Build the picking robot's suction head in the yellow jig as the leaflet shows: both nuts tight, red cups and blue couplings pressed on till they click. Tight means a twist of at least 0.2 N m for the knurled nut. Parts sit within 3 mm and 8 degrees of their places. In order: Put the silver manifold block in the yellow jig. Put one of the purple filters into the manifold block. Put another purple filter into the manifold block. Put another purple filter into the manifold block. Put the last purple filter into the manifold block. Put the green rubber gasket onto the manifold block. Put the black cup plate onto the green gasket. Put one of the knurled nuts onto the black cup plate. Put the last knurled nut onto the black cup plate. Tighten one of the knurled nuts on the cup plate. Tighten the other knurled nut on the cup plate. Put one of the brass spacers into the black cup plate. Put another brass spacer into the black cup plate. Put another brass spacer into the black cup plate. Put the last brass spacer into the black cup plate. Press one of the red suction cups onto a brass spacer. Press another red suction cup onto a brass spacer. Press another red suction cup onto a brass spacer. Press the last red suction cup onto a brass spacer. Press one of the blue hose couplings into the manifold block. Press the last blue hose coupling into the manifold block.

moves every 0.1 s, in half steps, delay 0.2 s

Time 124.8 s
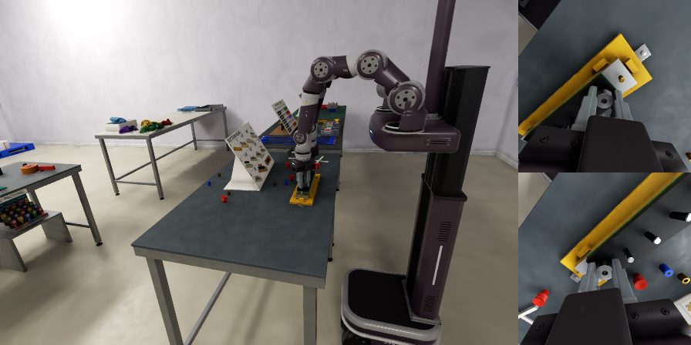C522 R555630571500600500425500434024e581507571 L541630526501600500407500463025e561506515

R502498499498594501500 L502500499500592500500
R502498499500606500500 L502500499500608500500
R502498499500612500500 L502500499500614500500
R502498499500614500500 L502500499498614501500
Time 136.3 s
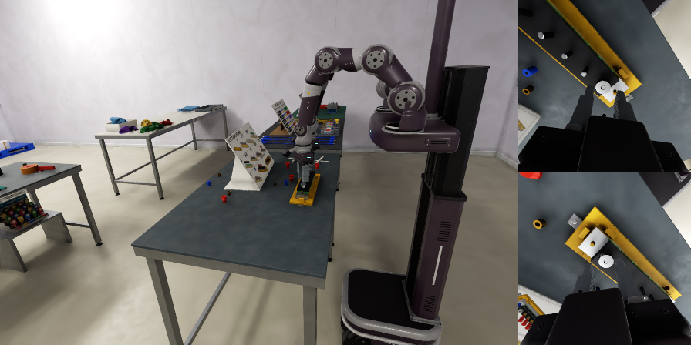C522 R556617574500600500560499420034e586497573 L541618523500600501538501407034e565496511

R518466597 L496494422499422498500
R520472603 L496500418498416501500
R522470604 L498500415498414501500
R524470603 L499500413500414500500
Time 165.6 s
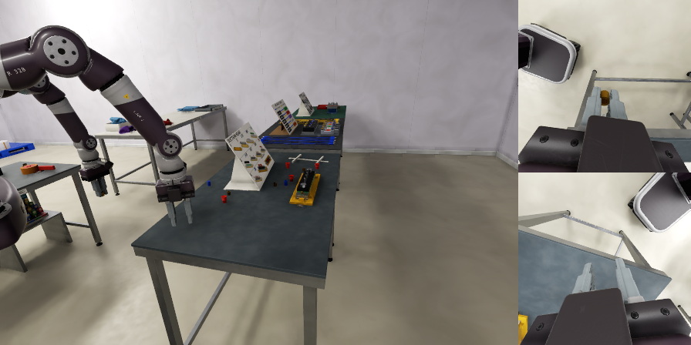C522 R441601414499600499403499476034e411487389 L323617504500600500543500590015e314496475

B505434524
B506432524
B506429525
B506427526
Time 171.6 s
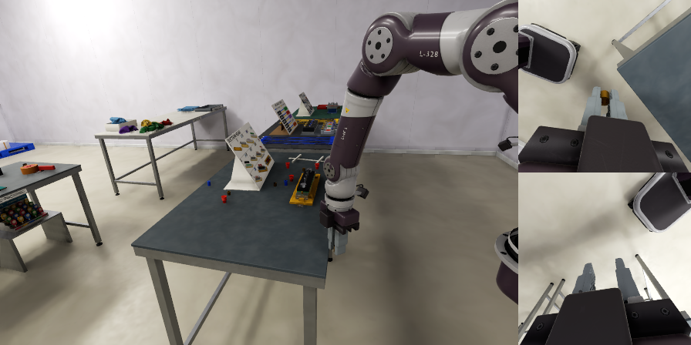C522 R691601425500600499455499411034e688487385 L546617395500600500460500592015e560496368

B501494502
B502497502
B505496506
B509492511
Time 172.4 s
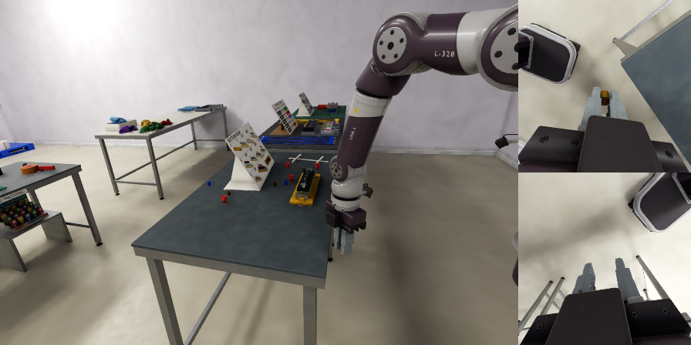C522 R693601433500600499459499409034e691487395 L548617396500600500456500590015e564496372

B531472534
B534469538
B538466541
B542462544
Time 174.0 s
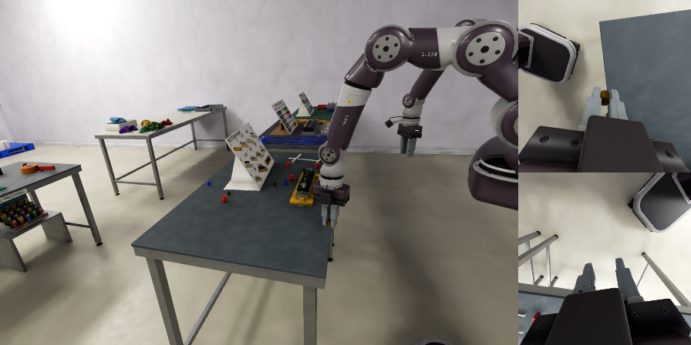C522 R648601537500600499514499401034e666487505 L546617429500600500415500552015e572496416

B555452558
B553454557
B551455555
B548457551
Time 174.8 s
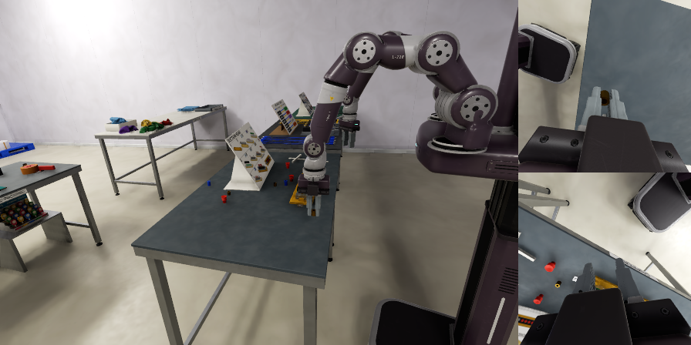C522 R599601580501600499545499411034e626487554 L536617445500600500403500522015e565496441

B533470535
B528474531
B525477527
B521481522
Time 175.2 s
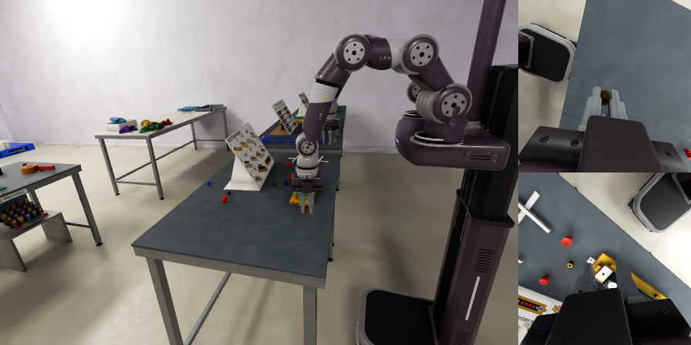C522 R579601591501600499555499416034e610487568 L532617449500600500401500511015e561496448

B516485517
B511489513
B507493508
hold
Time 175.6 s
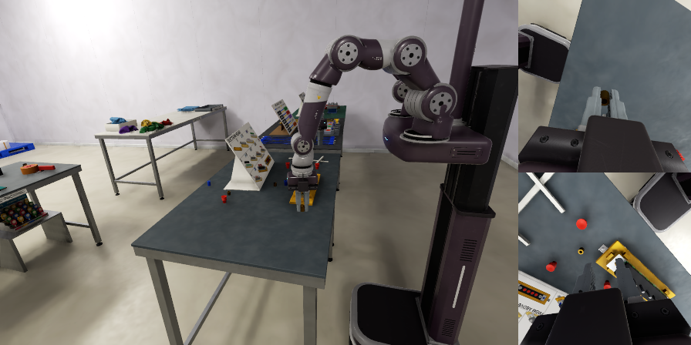C522 R567601596501600499560499420034e601487574 L529617452500600500400500505015e559496452

hold
hold
L503498510
L505498525500502500500
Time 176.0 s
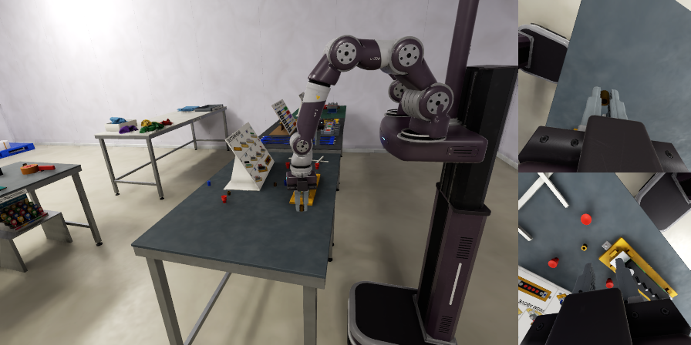C522 R566601596501600499561499420034e600487575 L529617452500600500400500504015e559496452

L511498551500504500500
L515498573500506500500
L518496590500508500500
L521496600502508499500
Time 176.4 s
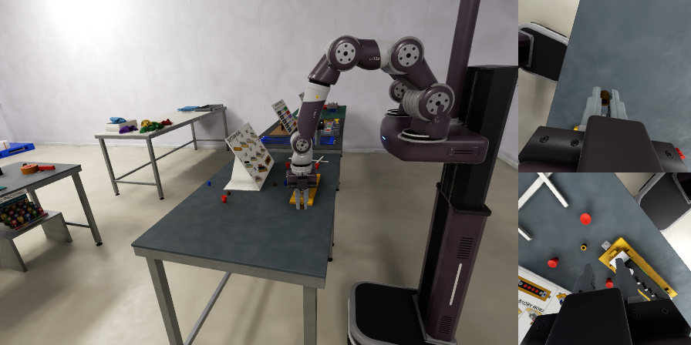C522 R565601596501600499561499420034e600487575 L530617459500600499400500506015e559495459

L522498604502508499500
L522498604502510499500
L522498604502510499500
L522496604504508499500
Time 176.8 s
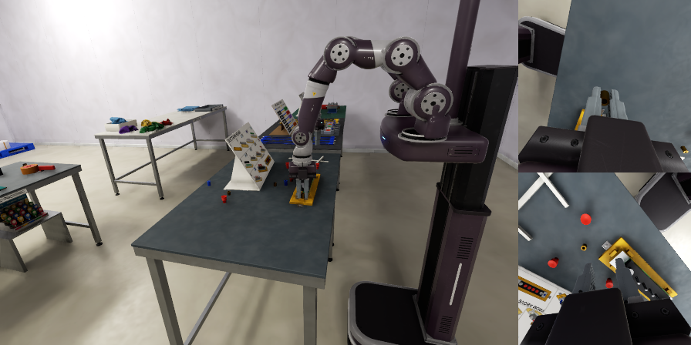C522 R566601596501600499561499420034e600487575 L534617480500600499401500512015e562495474

L521496604504508499500
L522496604502508499500
L521498604502508501500
L522498604502508499500
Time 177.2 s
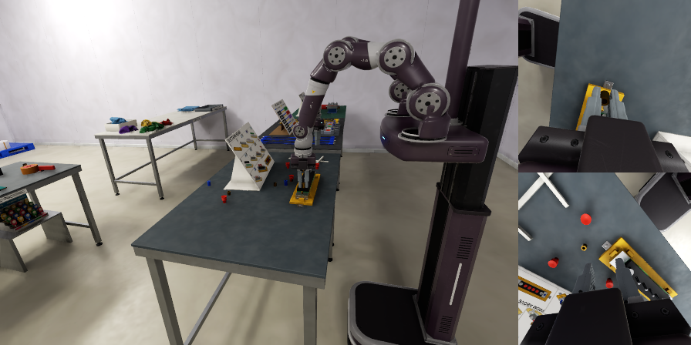C522 R566601596501600499561499420034e600487575 L538616502501600499402501519015e567497488

L522496604502510499500
L521498598502510499500
L516506581504508499500
L514514561502506499500
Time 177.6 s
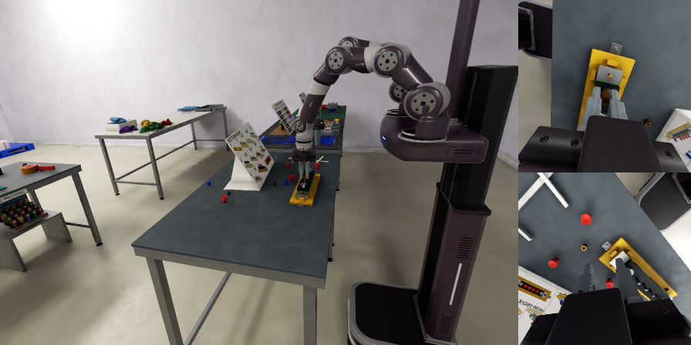C522 R566601596501600499561499420034e600487575 L542616524500600499403500525015e572501500

L508520533
L504522513502502501500
L502514501
hold
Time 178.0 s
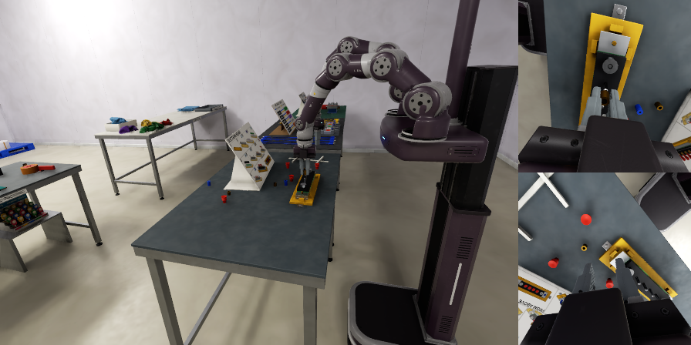C522 R566601596501600499561499420034e600487575 L544619535501600499404501529015e573507505

L501498498
hold
hold
hold
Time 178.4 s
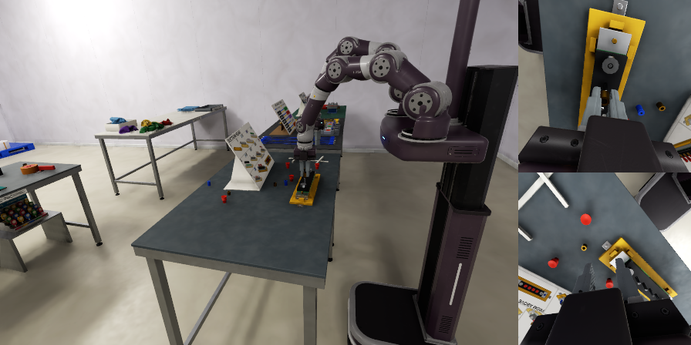C522 R566601596501600499561499420034e600487575 L544621535500600500404500529015e573507505

hold
L498498494
hold
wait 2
L502502499
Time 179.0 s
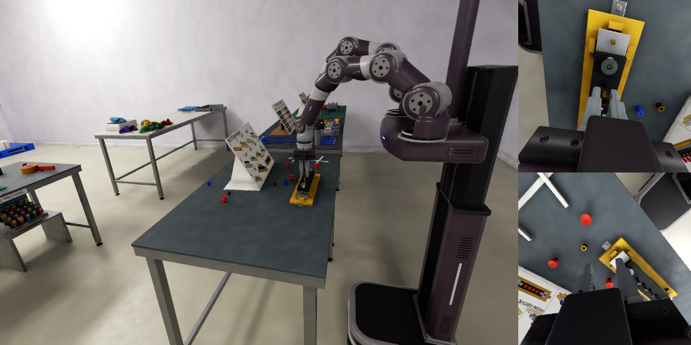C522 R566601596501600499561499420034e600487575 L544621535500600500404500529015e573507505

L500506500
L500508500499502498500
L501508498
L501508498500500500500
L501508498
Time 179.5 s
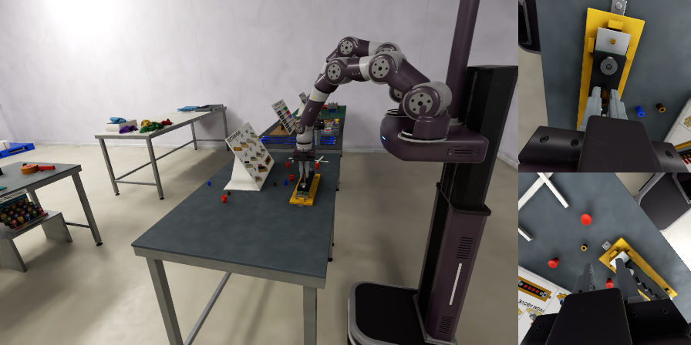C522 R566601596501600499561499420034e600487575 L544622536501600500405501530015e572509505

hold
hold
L501498498
hold
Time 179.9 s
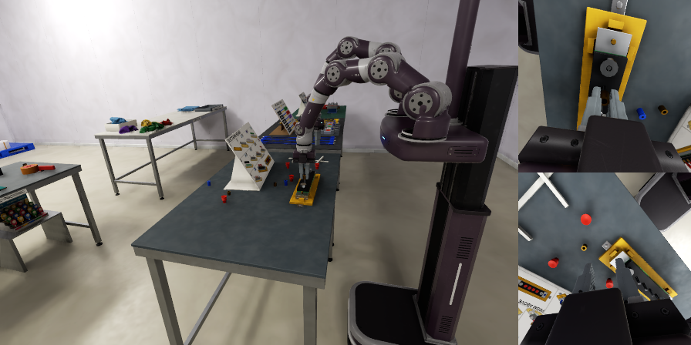C522 R566601596501600499561499420034e600487575 L544624535501600500404501529015e572510506

hold
L501510498
L501522498
L501526498
L501524498
L501514498
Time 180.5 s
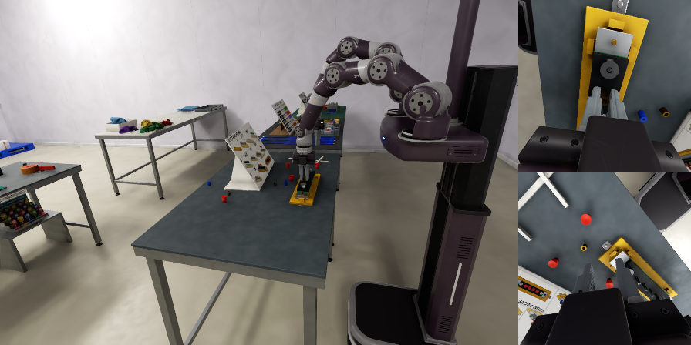C522 R566601596501600499561499420034e600487575 L544627535501600499404501529015e572514506

L501504498500500500512
hold
hold
hold
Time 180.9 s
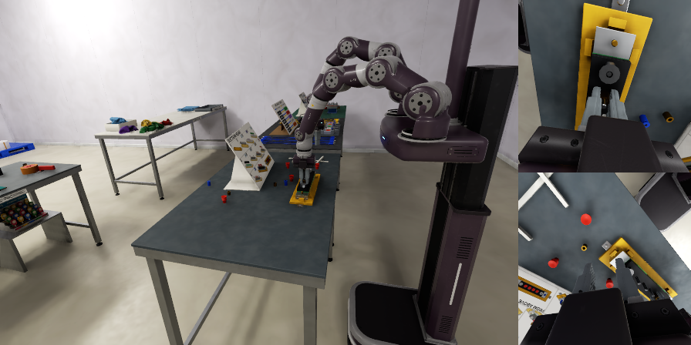C522 R566601596501600499561499420034e600487575 L544630535501600499404501529027e571515507

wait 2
L501486498
L501470498
L500448494501502502500
L495434491501508502507
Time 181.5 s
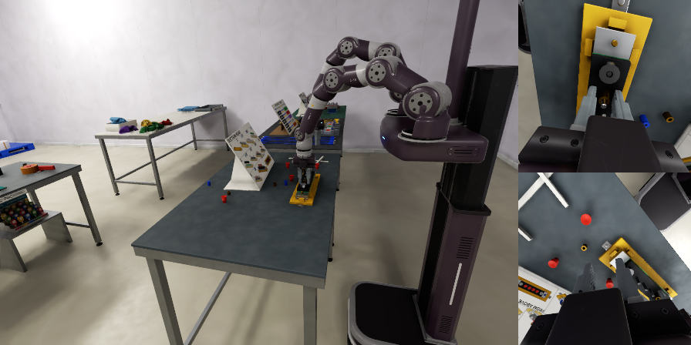C522 R566601596501600499561499420034e600487575 L544628535501600499404501529027e572513506

L481446478498524501500
L464468465494544502500
L446492451492564502500
L433506443493578504500
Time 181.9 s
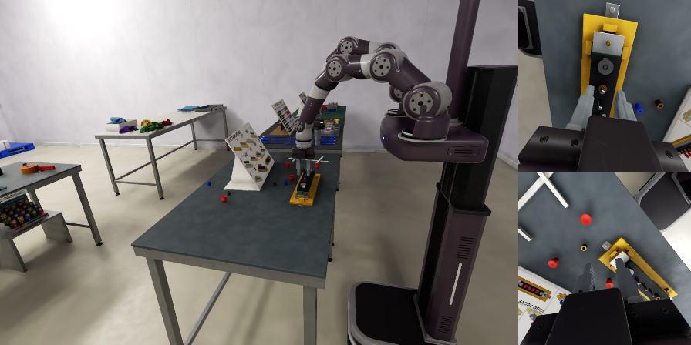C522 R566601596501600499561499420034e600487575 L541617533500600499409500541034e571505502

L429514436493584506500
L428514434494586508500
L429516436496586507500
L427516438498586509500
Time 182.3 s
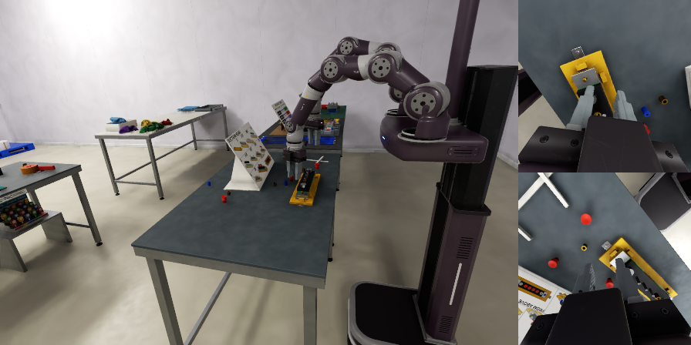C522 R566601596501600499561499420034e600487575 L527619521495600496445501584034e564507495

L426514439499586511500
L427514438499586511500
L430514439501584510500
L428514440503586510500
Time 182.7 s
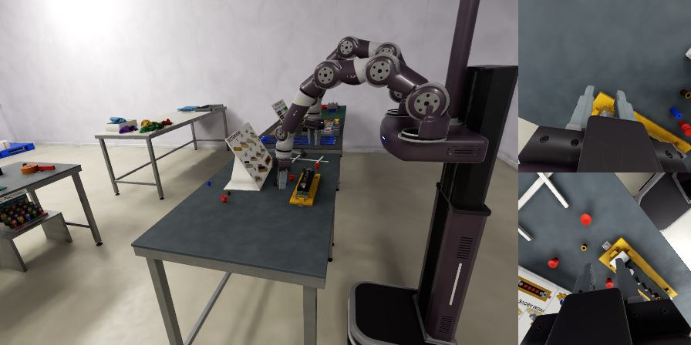C522 R566601596501600499561499420034e600487575 L511622508488599501505500600034e556511486

L430514439502586508500
L432514441502584508500
L438512445504578507500
L447512453506568507500
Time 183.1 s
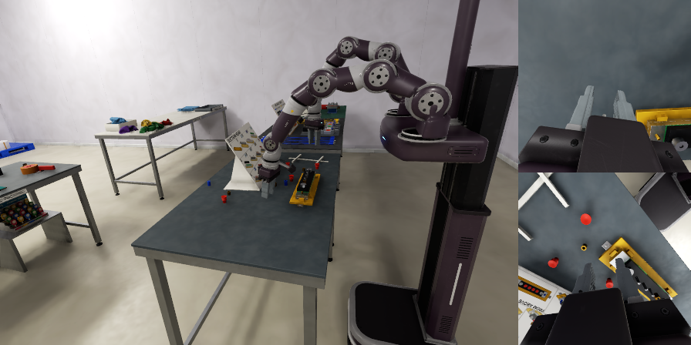C522 R566601596501600499561499420034e600487575 L496626496487599511563500578034e549520474

L463508465506550505500
L479504477503532503500
L491500490501514502500
hold
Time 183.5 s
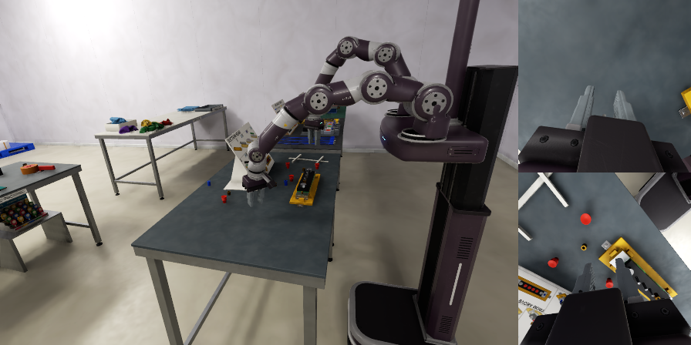C522 R566601596501600499561499420034e600487575 L486628487491598520590499543034e545529466

hold
hold
hold
hold
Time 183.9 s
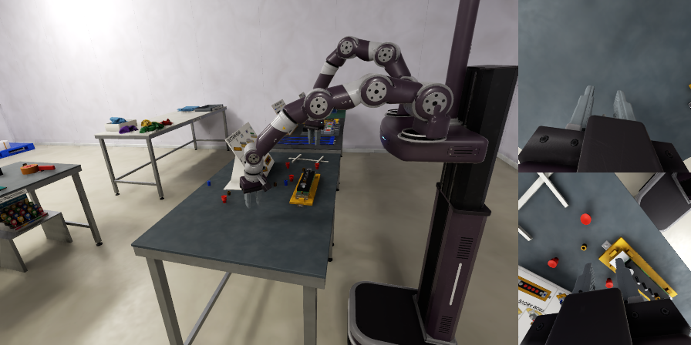C522 R566601596501600499561499420034e600487575 L485628486491598520592500540034e545530466

hold
hold
L504498501
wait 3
B503501496
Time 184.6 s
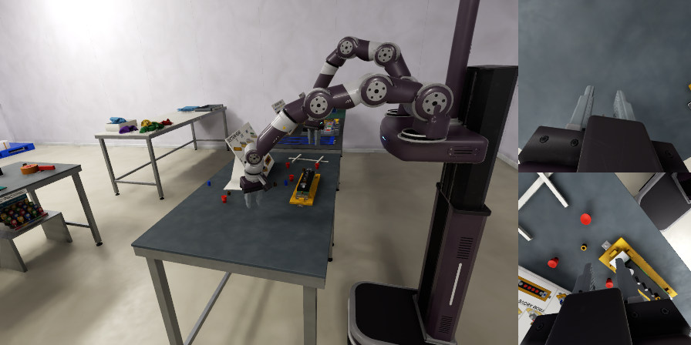C522 R566601596501600499561499420034e600487575 L485628487491598520592500540034e545530466

B512506484
B524512467
B535518452
B544521440
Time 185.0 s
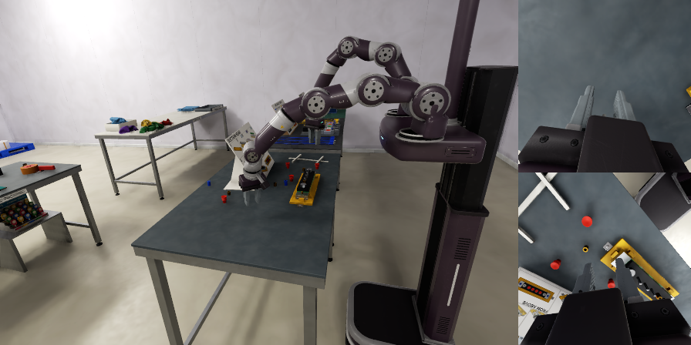C522 R566601599500600499557499418034e599487576 L481628494492597521594500535034e538530470

B549523433
B550524432
B546522437
B539519445
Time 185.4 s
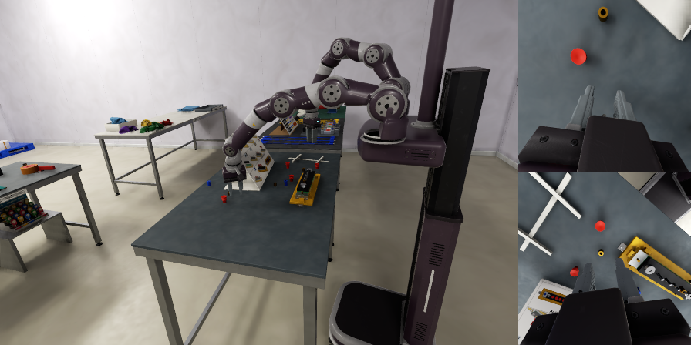C522 R564601610501600499540499409034e593487582 L460629523497598522598499517034e514530489

B528514460
B515508478
hold
hold
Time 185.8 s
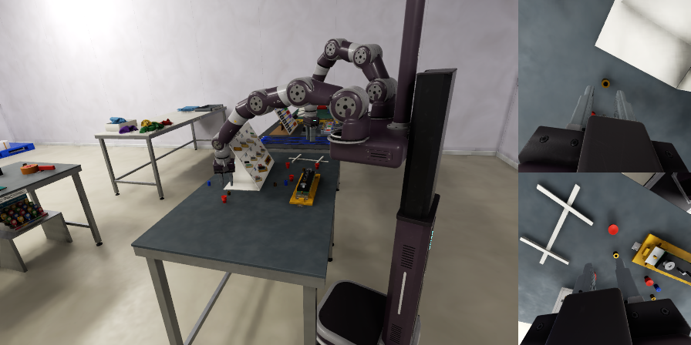C522 R565601618501600499529499404034e591487586 L451629544499598522600500505034e501529503

hold
hold
hold
hold
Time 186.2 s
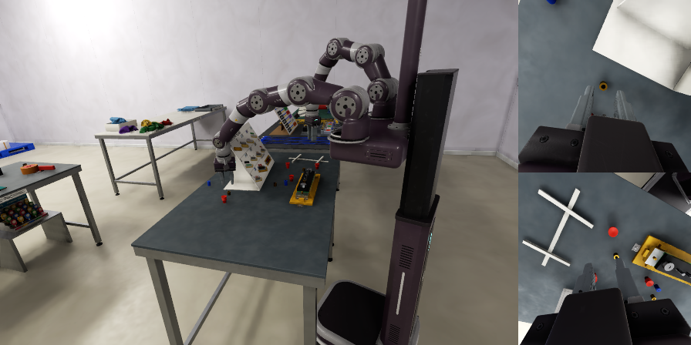C522 R566601618500600499529499404034e591487586 L453628544499597522600500505034e501530503

hold
hold
L503508497
L504526499
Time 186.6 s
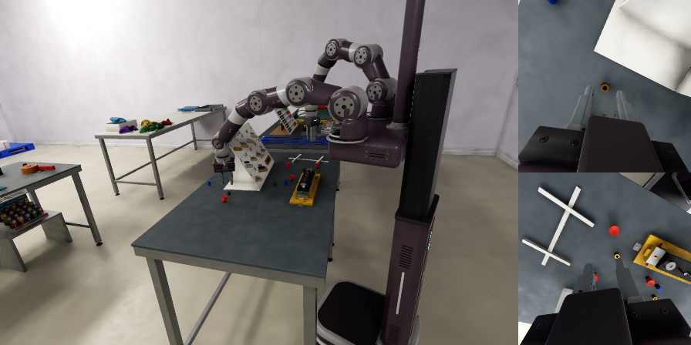C522 R566601618501600499529499404034e591487586 L452628544499598522600500505034e501530503

L504546499
L504554499
L504548499
L504532499
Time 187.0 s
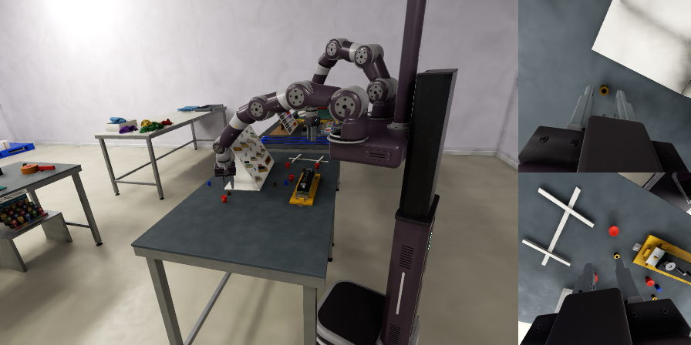C522 R566601618501600499529499404034e591487586 L453637544499598522600499505034e501538503

L504516499
hold
hold
L501498498500500500466
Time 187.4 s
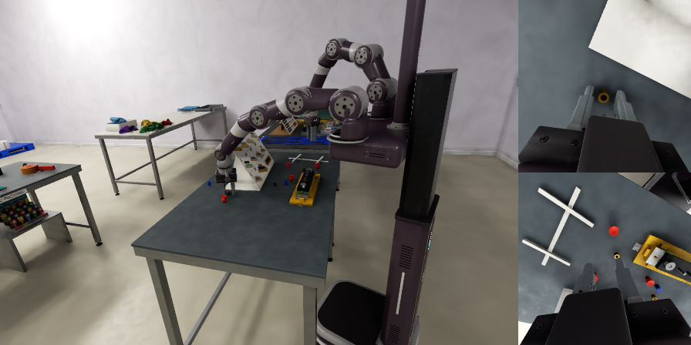C522 R566601618500600499529499404034e591487586 L453642544499598522600500505034e501543503

hold
hold
hold
hold
